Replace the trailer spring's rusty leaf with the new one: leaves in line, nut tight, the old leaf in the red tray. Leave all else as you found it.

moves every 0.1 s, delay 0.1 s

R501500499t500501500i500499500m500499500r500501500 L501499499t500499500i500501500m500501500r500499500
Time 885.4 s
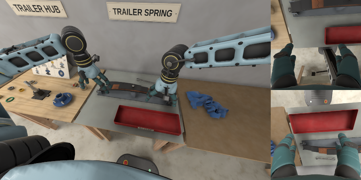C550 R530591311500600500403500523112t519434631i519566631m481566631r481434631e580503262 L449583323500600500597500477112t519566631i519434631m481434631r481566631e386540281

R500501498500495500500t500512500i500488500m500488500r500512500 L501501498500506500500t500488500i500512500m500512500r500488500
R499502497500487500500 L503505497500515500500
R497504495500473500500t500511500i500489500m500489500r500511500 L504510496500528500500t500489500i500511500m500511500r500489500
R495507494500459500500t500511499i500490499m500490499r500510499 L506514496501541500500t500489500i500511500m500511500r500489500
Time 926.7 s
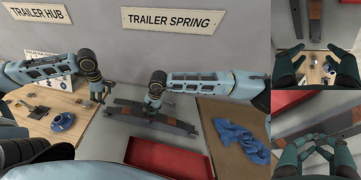C550 R520615309500600500418500558012t519486630i519514630m481505627r481493628e587540278 L455599319500600500477500403057t519537631i519464631m481464631r481537631e387544283

R501499497t500508497m500495498r500506497
Ri500486494
hold
R501496498
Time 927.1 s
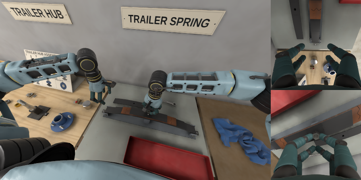C550 R520615309500600500418500558012t518486630i519514631m481505628r481493628e587539278 L455599319500600500477500403057t519537631i519464631m481464631r481537631e387544283

R501492498
R501487498
R502483498
R509480498500502500500 L507500497
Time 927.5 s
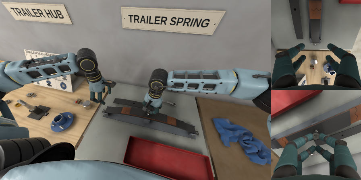C550 R520612309500600500418500558012t518486630i519514630m481505628r481493628e588539278 L455598319500600500477500403057t519537631i519464631m481464631r481537631e387544283

R520478498500505500500 L517501495
R536480499500511500500 L532502492
R554487501500518500500e535492474 L548503488
R567494503500524500500 L560504485
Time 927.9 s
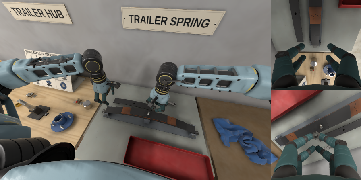C550 R529605309500600500423500564012t519486630i519514630m481505628r481493628e594536274 L462599318500600500477500403057t519537631i519464631m481464631r481537631e390543287

R573497504500527500500 L568505484
R575498503500529499500 L570506483e559491539
R574498503500529499500 L571506482e563491534
R574498502500529499500 L569507482
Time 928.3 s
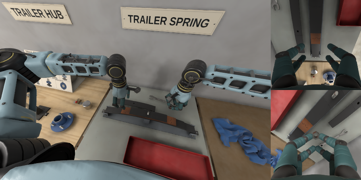C550 R553604311499600500448500586012t519486630i519514630m481505628r481493628e608535261 L484601313499600500477500403057t519537631i519464631m481464631r481537631e406540301

R573498502500529499500 L565508483
R567498502500527499500e518504470 L558511485
R557499502499523499500 L549513487
R542499502500517499500 L538515490
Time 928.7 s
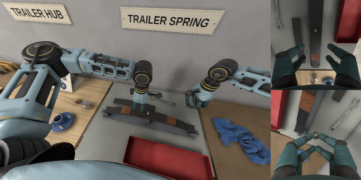C550 R578603312499600500480500598012t519486630i519514630m481505628r481493628e617538248 L506605308499600500477500403057t519537631i519464631m481464631r481537631e429539310

R527499501500512499500 L529515492
R515498501500507499500 L519512495
L510507496
L503502498
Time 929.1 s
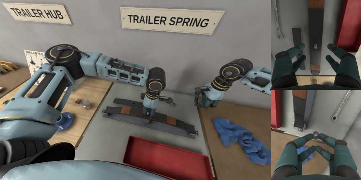C550 R587604313499600500493500600012t519486630i519514630m481505628r481493628e619539244 L516609306499600500477500403057t519537631i519464631m481464631r481537631e441542312

R499499499
hold
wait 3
R497499500 L497500500
L496500500
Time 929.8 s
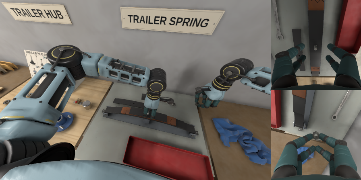C550 R588603313500600500494500600012t519486630i519514630m481505628r481493628e619539244 L517610305500600500477500403057t519537631i519464631m481464631r481537631e442542312

hold
hold
hold
L499511500t500499500i500501500m500501500r500499500
L499523500e503508501
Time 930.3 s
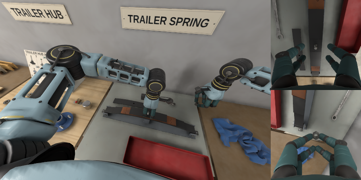C550 R588603313500600500494500600012t519486630i519514630m481505628r481493628e619538244 L517610305500600500477500403057t519537631i519464631m481464631r481537631e442542312

L499530500t500495499i500507499m500507499r500493499
L499528500t500495500i500504500m500504500r500496500
L499522500t500493500i500510499m500510499r500490499
L498516499t500500501i500501500m500501500r500499500
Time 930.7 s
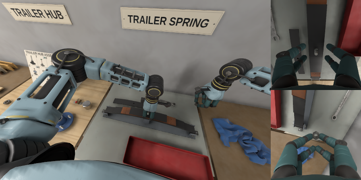C550 R588604313500600500494500600012t519486630i519514630m481505628r481493628e619539244 L517618306499600500477500403052t519534631i519467631m481467631r481533631e443546312

L499509499t500501500i500499500m500499500r500501500
L499504499t500501500
hold
Lt500495500i500504500m500504500r500496500
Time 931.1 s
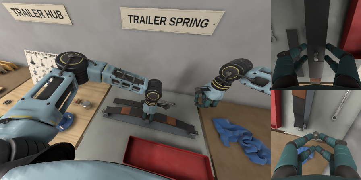C550 R588604313500600500494500600012t519486630i519514630m481505628r481493628e619539244 L517623306500600500477500403047t519532631i519469631m481469631r481531631e443548312

hold
Lt500495500r500495500
Lt500499500i500500501m500500501r500500501
Rt500507497i499486494 Lt500491498i500514497m500514497r500486497
Ri499486494 Lt500481494i500528490m500528490r500472490
Ri499486494 Lt500474491i500537484m500537484r500463484
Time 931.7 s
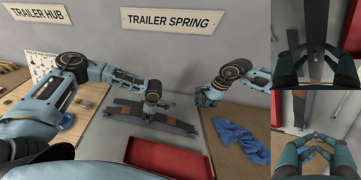C550 R588604313500600500494500600012t519486630i519514630m481505628r481493628e619539244 L517623306500600500477500403041t519529631i519471631m481471631r481529631e443548313

Rt500508497i499486494 Lt500477492i500534486m500534486r500466486
Rt500509497i499485494m500494497r500507497
Ri499484494m500493497 Li500533486m500533486
Ri499484493 Lt500478493r500467487
Ri499485494
Ri499485494m500494497 L499498499
Ri498486494r500506497 L498495499t500479493i500532487m500532487r500468487
Ri498486494m500495497 L498490499
Rt500508497i498486494 L498483499
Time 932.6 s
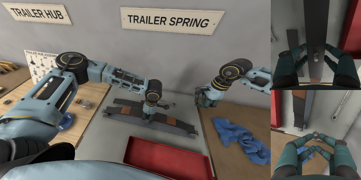C550 R588604313500600500494500600012t519486630i519514630m481505628r481493628e619539244 L517623306500600500477500403038t519527630i519473631m481473631r481527631e443548312

Ri498486494 L499474499500500499500
Ri498486494 L499467498
Ri498486494 L499460496
Rt500509497i498486494m500494497 L502464488e502484498
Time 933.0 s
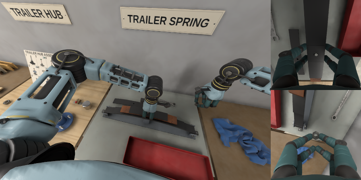C550 R588604313500600499494501600012t519486630i519514630m481505627r481493628e619538243 L516619305500600500477500403038t519527630i519473631m481473631r481527631e442545312

Ri498485494 L506472477e509486498
Ri498485494 L512486460e520492498
R499499498i498485494 L516497445e529498498
Ri498486494 L519508435e539502496
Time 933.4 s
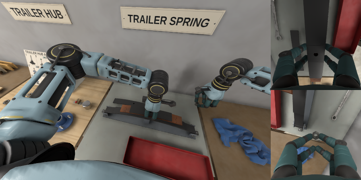C550 R588603313500600499494501600012t518486630i519514630m481505627r481493628e619538243 L519608299500600500477500403038t519527630i519473631m481473631r481527631e444540311

Ri498486494 L519516431e546507493
Ri498486494 L519525434e547512491
Rt500508497i498486494 L517533438e550517486
Ri498486494 L515537445e545518485
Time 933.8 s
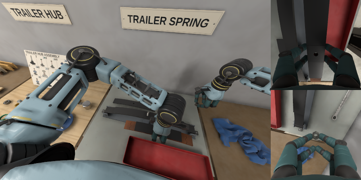C550 R588604313500600500494500600012t518486630i519514630m481505627r481493628e619539244 L526614276500600501477501403038t519527630i519473631m481473631r481527631e459543310

Ri498486494 L513536453
Ri498486494 L509528463
Ri498486494 L506519474
Ri498486494 L502508486
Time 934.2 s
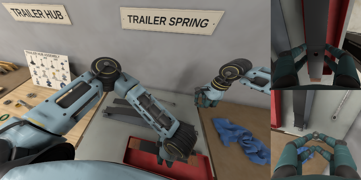C550 R587604313500600500494500600012t518486630i519514630m481505627r481493628e619538244 L531628259500600500477500403038t519527630i519473631m481473631r481527631e474550304

Ri498486494 L500501494
Ri498486494
Ri498486494 L499496499
Ri498486494
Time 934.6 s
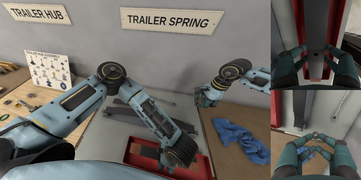C550 R587604313500600500494500600012t518486630i519514630m481505627r481493628e619538244 L532631256500600500477500403038t519527630i519473631m481473631r481527631e477552303

Ri498486494 L499497499
Ri498486494 L500505499
Ri498486494 L500514500
Ri498486494 L499521500
Ri498486494 L498523500
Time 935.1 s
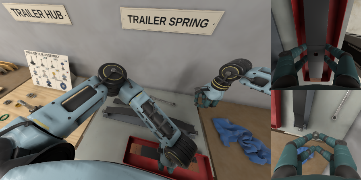C550 R587604313500600500494500600012t518486630i519514630m481505627r481493628e619539244 L533634256500600500477500403038t519527630i519473631m481473631r481527631e477553302

Ri498486494 L499518499
Ri498486494 L499512499
Ri498486494 L499507499
Ri498486494 L498509499t500484495i500525491m500525491r500475491
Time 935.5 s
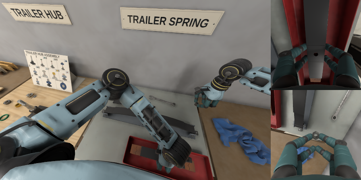C550 R587604313500600500494500600012t518486630i519514630m481505627r481493628e619539244 L533642256500600500477500403038t519527630i519473631m481473631r481527631e478558301

Ri498486494 L498506499t500494499i500509498m500509498r500491498e498509500
Ri498486494 Lt500501500i500499500m500499500r500501500e497507501
Ri498486494 Lt500503500i500497500m500497500r500503500
Ri498486494 Lt500505500i500496500m500496500r500505500
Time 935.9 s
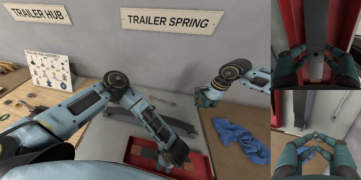C550 R588604313500600500494500600012t518486630i519514630m481505627r481493628e619539245 L533644256501600500477500403041t519528630i519471631m481471631r481528631e479560302

Ri498486494 Lt500507500i500493500m500493500r500507500
Ri498486494 L499500500i500494500m500494500
Ri497486494 Li500496500m500497500r500503500
Ri497486494 Lt500501500i500499500m500499500
